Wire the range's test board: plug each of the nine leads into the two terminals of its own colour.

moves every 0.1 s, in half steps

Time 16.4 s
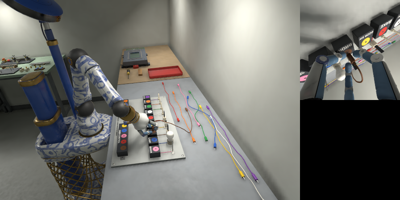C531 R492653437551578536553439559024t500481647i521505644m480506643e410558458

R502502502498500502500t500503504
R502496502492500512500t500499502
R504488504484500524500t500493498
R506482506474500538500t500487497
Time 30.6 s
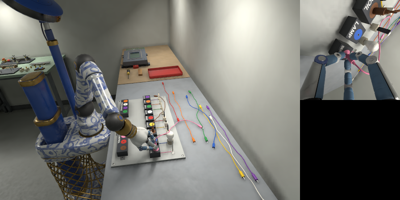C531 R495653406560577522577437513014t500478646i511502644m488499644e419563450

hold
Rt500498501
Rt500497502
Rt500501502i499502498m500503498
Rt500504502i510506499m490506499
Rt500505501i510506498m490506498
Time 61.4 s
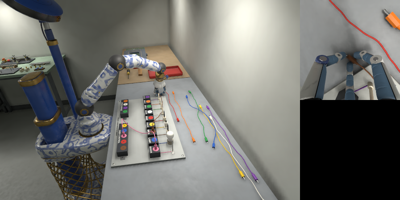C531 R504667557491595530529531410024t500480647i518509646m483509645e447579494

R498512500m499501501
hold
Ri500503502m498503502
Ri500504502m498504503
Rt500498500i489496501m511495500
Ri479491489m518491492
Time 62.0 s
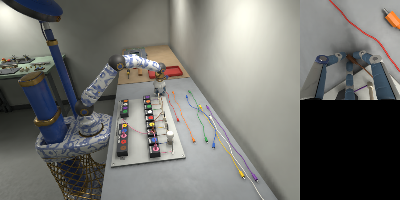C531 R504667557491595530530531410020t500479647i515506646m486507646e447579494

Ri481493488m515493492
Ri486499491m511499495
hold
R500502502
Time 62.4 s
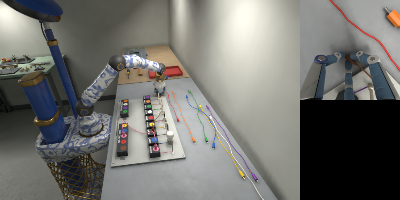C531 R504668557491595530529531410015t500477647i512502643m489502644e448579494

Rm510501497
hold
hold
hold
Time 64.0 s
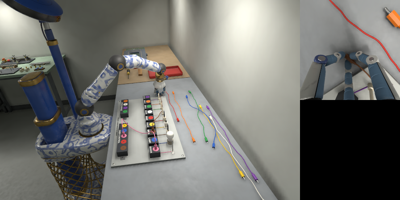C531 R504668557491595530529531410015t500477647i512501644m489501644e448579494

R524460500500502500500
R554448486500510500500
R584450468500520500500
R608470452500528500500
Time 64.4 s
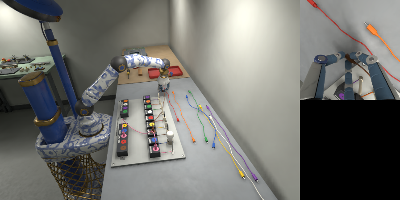C531 R515659554493595530523531408015t500477647i512501645m489501645e451582494

R616490442500534500500
R606510436500534500500
R588524434500530500500
R570532448500522498500
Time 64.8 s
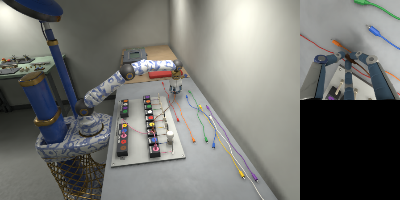C531 R537659541499595531501531405015t500477647i512501645m489501645e461595493

R556538466500514498500
R540540484
R526536494
R512522498
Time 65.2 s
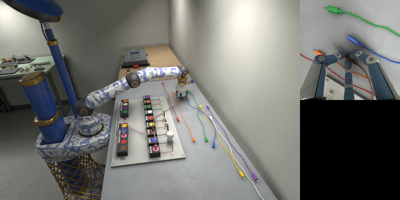C531 R546667536501595531495531405015t500477647i512501645m489501645e467607493

hold
hold
Rt500501500i500502498m502502497
Ri510506499m490506499
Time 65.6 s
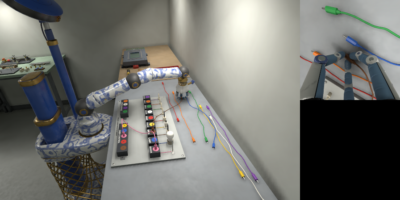C531 R546668536501595531495531405016t500477647i512501644m488500644e467608493

Rt500502499i510506498
Rt500502499i510506498m490506498
Rt500502499i511507498m490506497
Ri513508500m489507498
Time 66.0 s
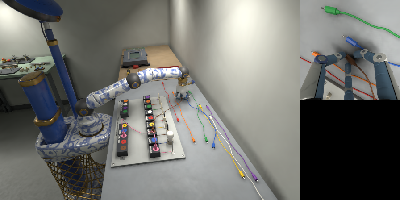C531 R546668536501595531495531405029t500478646i522507641m478506641e467608493

Ri514509503m489506501
Rt500500501i509506506m497501504
Rt500498501i498500505m502498504
Ri489495503m510495503
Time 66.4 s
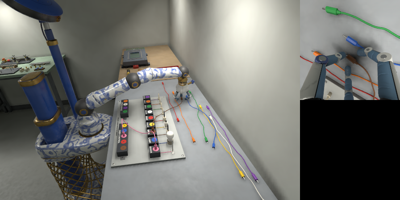C531 R546667536502595531496531405040t500479646i530511642m471510642e467607493

Ri489496503m511495503
Ri488496502m511496502
Ri491499502m506500502
Ri497503500m498505500
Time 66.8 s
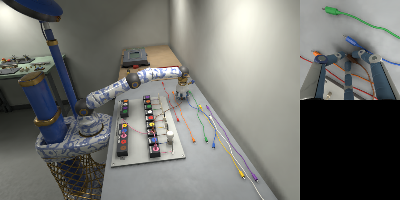C531 R546667536502595531496531405024t500477647i518504645m482503645e467608493

Ri506508499m491510499
hold
hold
R500504500i512503501m490502502
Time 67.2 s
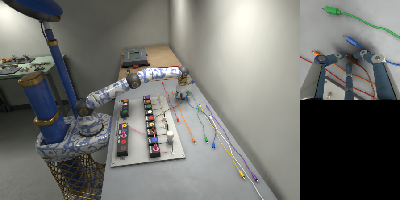C531 R546668537502595531496531405028t500477647i518507643m479508642e467608493

Ri516502502m487501503
Ri518502503m485501504
Ri515502503m487502504
Ri506504504m492505505
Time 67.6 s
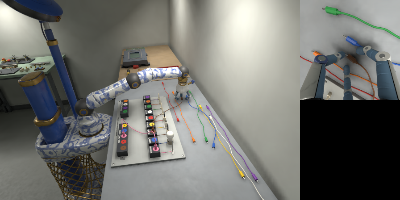C531 R546667536502595531495531405042t500477647i532507644m470506644e467608493

Ri496505504m499507504
hold
hold
Rm511503496
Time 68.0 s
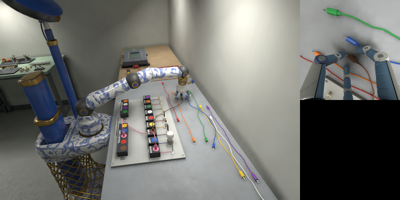C531 R546667536502595531496531405043t500477647i532507647m468507646e467608493

Rm514506495
Rm515507494
Rt500501500i494508501m498504503
R498498494508500502500t500503500i491506501m497500505
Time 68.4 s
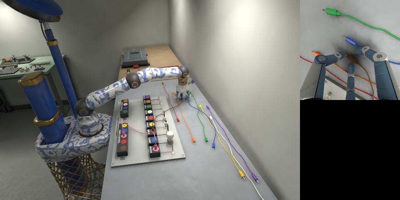C531 R547667536503595531496531405035t500477647i530506646m482514642e467607493

R496482480518500502500m500496505
R496472464542498502500i493503500m500499502
R496468460566496500500i495499500m503498501
R498474456574496498500t500504498i494497498m504497498
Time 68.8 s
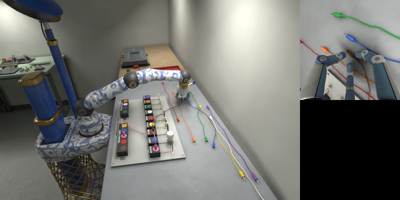C531 R546662531501583556497556417029t500480647i520512647m480512647e466601478

R498478456570496498500t500499500i498499500m502499500e504520382
R500484468548498498500t500499500e504526418
R500492484524500500500t500498501
hold
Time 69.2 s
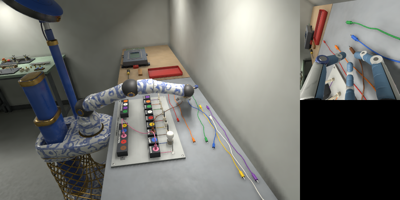C531 R546658525502560580499580440025t500480646i518510646m482510647e466604462

hold
R502500516500498500500
R504502534500496500500
R506508542500496500500
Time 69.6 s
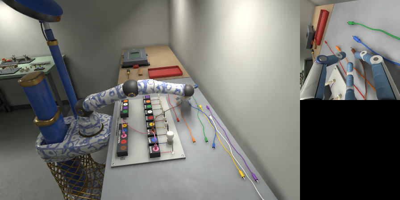C531 R546658529500559581499581441026t500479647i518511647m482511647e467605464

R504516536500496498500
R500524522
R500528510
R500530504
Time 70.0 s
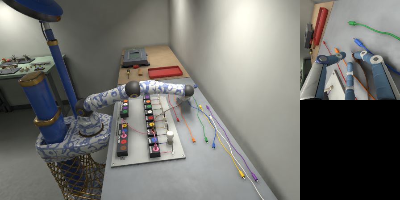C531 R547663534499559581501581441026t500479647i518511647m482511647e469609467

R500526502
R500520500
R500514500
R500512500
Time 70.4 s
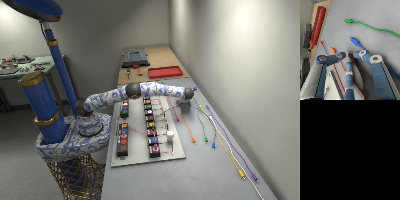C531 R547666534499559581501581441024t500479647i518508646m482508646e470610466

R500510502
Ri500505501m500505501
R500508502500498502500i500506502m500506502
Ri500507502m500507502
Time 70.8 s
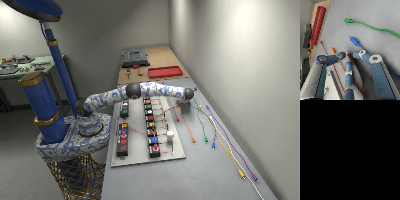C531 R547667534499558581501581442023t500479647i518506645m482506646e470611466

Ri500508502m500508502
Ri501509502
Ri501509502m500509501
Rt500498500i490498501m510498501
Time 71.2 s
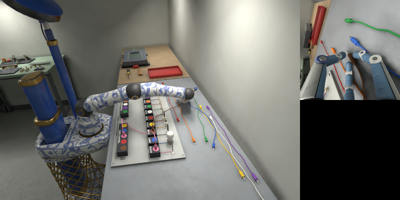C531 R547666534499558581501581442023t500479647i517507646m482507646e470611467

Ri481492492m520492492
Ri483493492m518493492
Ri488499495m512499495
Rm511502496
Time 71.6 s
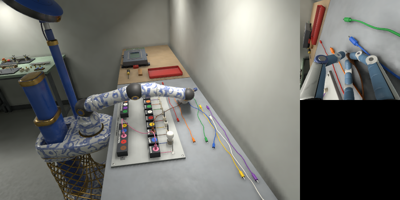C531 R547668534498559581501581441015t500478647i512501645m488501645e470612467

hold
hold
hold
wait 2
Ri480495488m520495488
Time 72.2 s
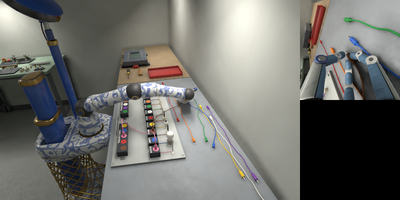C531 R547668534498559581501581441015t500478647i512502645m488502645e470612467

Ri479495487m521495487
hold
Ri480497488
Ri480498489
Rm520497489
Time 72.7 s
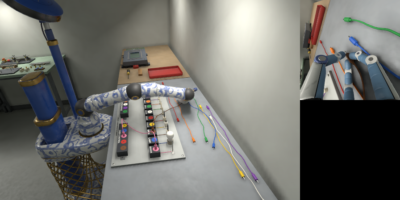C531 R547668534498559581501581441014t500478647i511500644m489500644e470612467

hold
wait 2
R494478494
R488454486500500498500
R480426476500500490500
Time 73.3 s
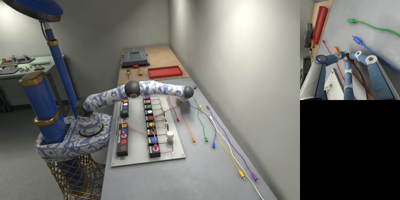C531 R546663533499559581501581441014t500478647i511500644m489500644e469608465

R474408466502498482500
R464392454502496474500
R458388446502494468500
R452390440502494462500
